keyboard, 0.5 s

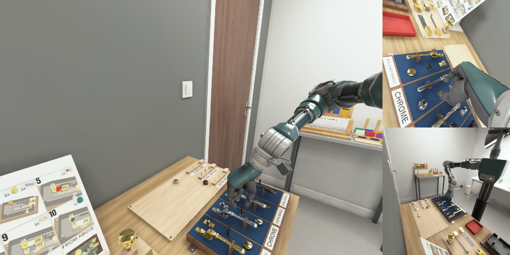R 165 404 461, 9 100 -2, -100 9 -1, 13, tips 15 27 124, 15 67 125, 7 43 74, -10 40 66, -21 39 60. Base. Camera 484, 0 30 95, 100 -1 0

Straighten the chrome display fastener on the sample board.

> a14 s2 q21 l1 x1
